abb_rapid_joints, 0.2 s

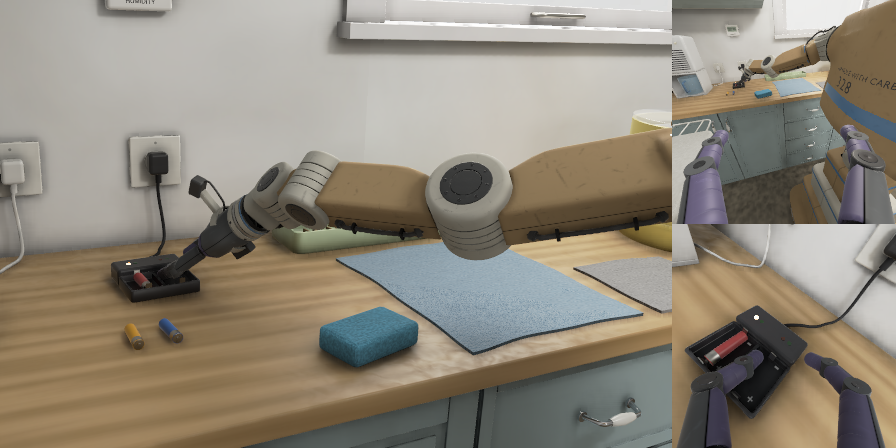R joints 67 33 67 35 27 -25 19, 464 -858 29, 42 -71 -57, -75 -62 22, 48, tips 0 -32 146, 0 32 147. L joints 57 49 -31 115 -62 41 155, 313 101 218, -22 -95 -23, -97 23 -1, 126, tips 0 75 146, 0 -74 147. Torso joints 457. Camera 739 160 411, -44 -85 -29, -89 45 4
T_ROB_R: MoveAbsJ [67.0,32.5,67.3,34.8,27.4,-25.1,18.7], vmax, fine, tool0;
T_ROB_R: g_MoveTo 47.6;
T_ROB_R: Set_thumb [0.0,-32.5,146.3];
T_ROB_R: Set_index [0.0,31.8,146.7];
T_ROB_L: MoveAbsJ [56.6,49.0,-31.4,115.4,-62.3,41.0,155.5], vmax, fine, tool0;
T_ROB_L: g_MoveTo 126.1;
T_ROB_L: Set_thumb [0.0,74.6,146.0];
T_ROB_L: Set_index [0.0,-74.1,146.5];
Set_torso [456.7];

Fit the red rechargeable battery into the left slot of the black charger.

T_ROB_R: MoveAbsJ [68.1,31.6,66.0,37.7,29.5,-27.2,17.3], vmax, fine, tool0;
T_ROB_R: g_MoveTo 76.0;
T_ROB_R: Set_thumb [0.0,-50.5,145.3];
T_ROB_R: Set_index [0.0,45.8,146.7];
